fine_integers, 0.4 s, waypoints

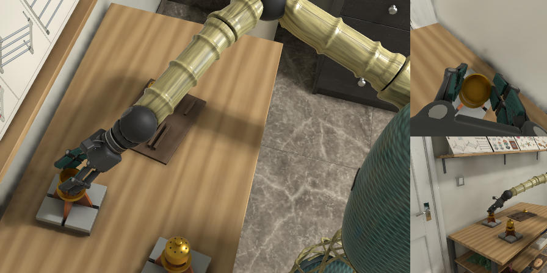R 842 308 142, 56 46 -69, 64 -77 1, 57. Base. Camera 299 1097 1473, 17 -62 -77, -91 -40 11
84220,30796,14224,-25024,-9160,-10843,5700,0,0,0

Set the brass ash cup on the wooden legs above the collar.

84229,30791,14197,-25045,-9077,-10913,8017,-4,1,-3
